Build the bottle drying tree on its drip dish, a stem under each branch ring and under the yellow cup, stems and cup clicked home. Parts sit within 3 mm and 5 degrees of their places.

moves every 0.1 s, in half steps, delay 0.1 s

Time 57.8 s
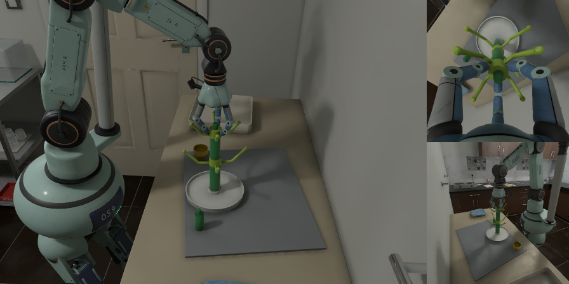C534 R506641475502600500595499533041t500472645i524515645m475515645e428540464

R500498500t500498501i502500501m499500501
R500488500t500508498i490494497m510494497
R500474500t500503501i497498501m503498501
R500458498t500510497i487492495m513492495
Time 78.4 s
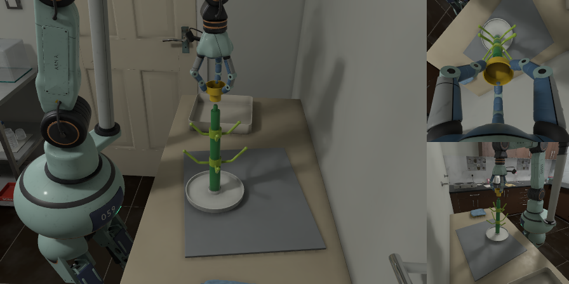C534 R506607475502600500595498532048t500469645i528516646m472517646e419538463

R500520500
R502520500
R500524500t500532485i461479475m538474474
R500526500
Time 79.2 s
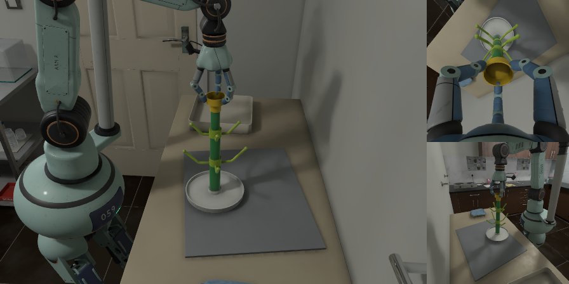C534 R506614475503600500595497532047t500469645i527516645m472517646e419538463

R500508500
R500512500
R500518500
R502524500
R502524500t500532484i462478475m539477474
hold
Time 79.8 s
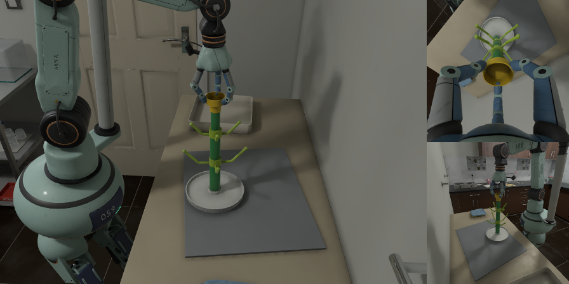C534 R506615475503600500595497533047t500469645i527516645m472517646e419538463

R502516500
R502508500
R502500500
R500494500
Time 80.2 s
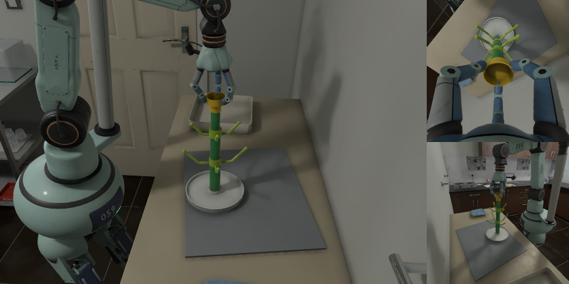C534 R506615475503600500595497532047t500470645i527516645m472517646e419538463

R500494500
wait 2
R500498500t500517494i479487491m522487491
Rt500501500i499500500m501500500
R500500500t500498500i502501500m498501500
Rt500496500i503502500m497502500
Rt500489500i509505500m492504500
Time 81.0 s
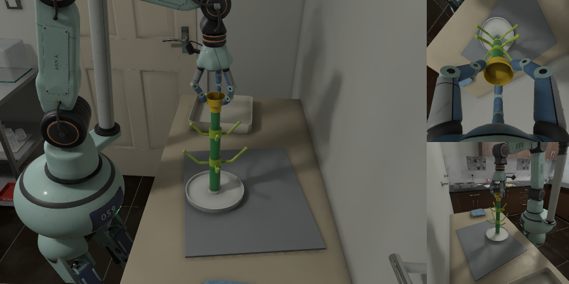C534 R506614475503600500595497532052t500468646i529517646m470519646e419538463

Rt500487500i511506500m490505500
R500500500t500491500i508504500m493503500
R500492500t500496500
R498482500t500500501
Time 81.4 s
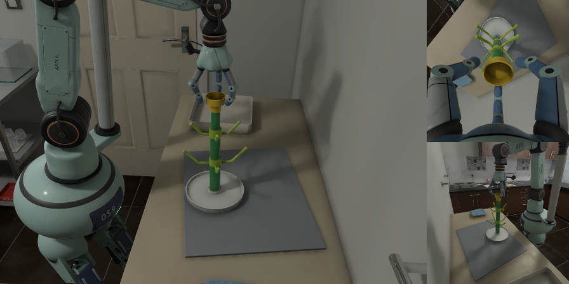C534 R506614475503600500595497532073t500456646i538522646m462523646e419538463

R495472503t500500501
R491464506
R482464512
R470470521
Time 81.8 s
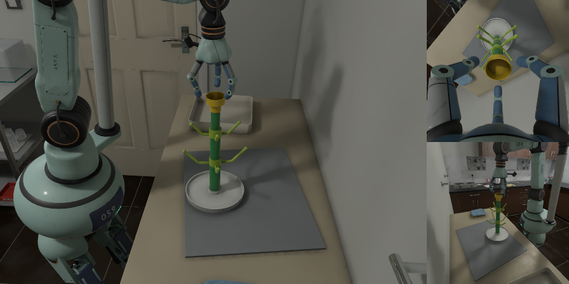C534 R505609476503600500595497532074t500455647i539523646m461523646e417537463

R456478531
R443486538
R434494544
R429498547
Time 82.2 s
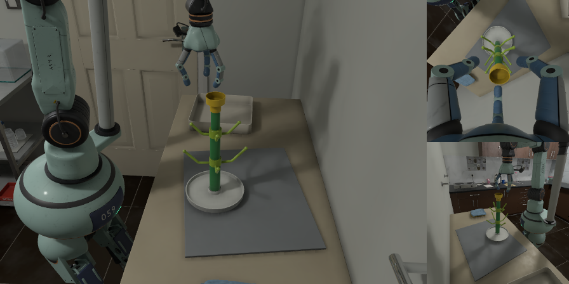C534 R496603482503600500595497532074t500455647i539523646m461523646e409536461

R438500541
R450500532
R468500522
R480500513
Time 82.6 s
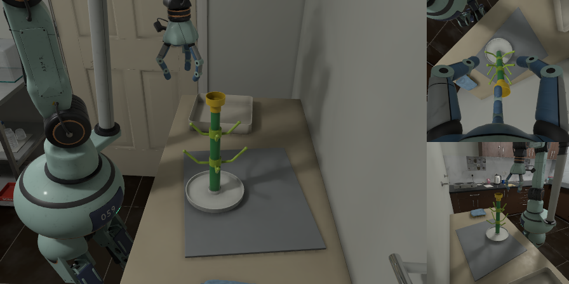C534 R482603491503600500595497532074t500455647i539523646m461523646e400537457

R489500507
R497500503
hold
hold
